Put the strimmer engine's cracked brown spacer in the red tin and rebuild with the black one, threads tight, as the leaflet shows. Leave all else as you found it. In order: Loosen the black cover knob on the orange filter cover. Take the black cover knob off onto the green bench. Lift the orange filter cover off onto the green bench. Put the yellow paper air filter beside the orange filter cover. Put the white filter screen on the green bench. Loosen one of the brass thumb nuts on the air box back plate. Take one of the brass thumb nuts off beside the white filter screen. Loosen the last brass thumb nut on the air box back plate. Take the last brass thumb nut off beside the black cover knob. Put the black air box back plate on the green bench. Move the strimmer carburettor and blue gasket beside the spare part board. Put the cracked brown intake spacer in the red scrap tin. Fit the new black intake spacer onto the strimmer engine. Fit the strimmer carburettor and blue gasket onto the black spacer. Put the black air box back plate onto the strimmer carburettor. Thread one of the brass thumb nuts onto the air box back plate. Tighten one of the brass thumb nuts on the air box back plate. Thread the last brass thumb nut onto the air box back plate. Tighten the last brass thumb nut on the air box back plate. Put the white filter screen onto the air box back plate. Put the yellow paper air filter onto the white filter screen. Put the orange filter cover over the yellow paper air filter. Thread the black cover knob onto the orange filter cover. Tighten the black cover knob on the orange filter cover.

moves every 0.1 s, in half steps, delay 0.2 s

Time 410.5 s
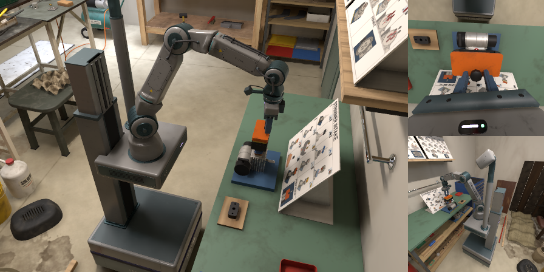C540 R556694494500600500526500597035e476619528

R502500500500618500500
R502500500500618502500
R498500500500618502500
R500500500500618500500
R500500500500620500500e517516534
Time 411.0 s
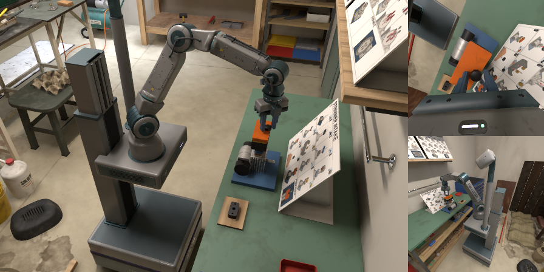C540 R556694494500600500598500522035e478621534

R500502498500620502500
R500502500500618502500
R500500500500618500500
R500500500500618500500
R500500500500618502500e527530538
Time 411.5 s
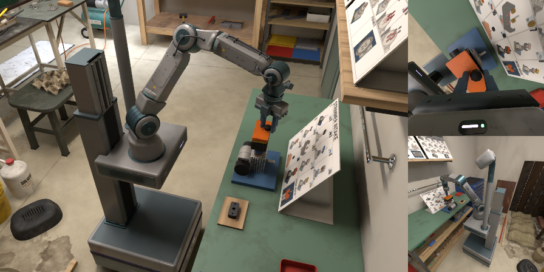C540 R556694494500600500564500423035e482626542

R500500498500616502500
R500500500500604502500
R498500500500586500500
R500500500500550500500
hold
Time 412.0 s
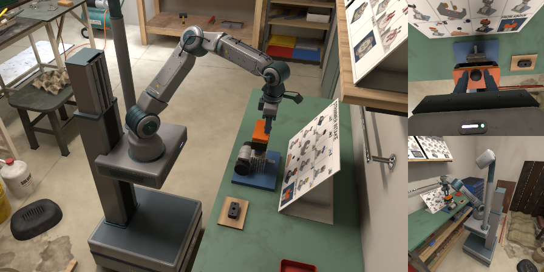C540 R556694494500600500465500406035e489633551

R500500498500502500500
hold
R500500500500500500487
hold
hold
